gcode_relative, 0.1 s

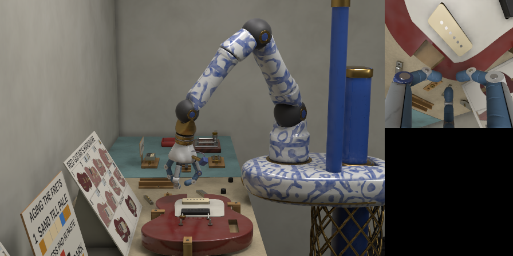R 442 180 92, 11 -13 -99, 95 30 7, 30, tips 0 -23 132, 20 11 133, -20 11 133. Base. Camera 388 1869 600, 1 -98 -19, -100 -1 -1

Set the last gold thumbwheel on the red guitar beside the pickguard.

G91 G1 X8.3 Y-25.6 Z-1.6 A1.6 B0.7 C-3.0 S29.9
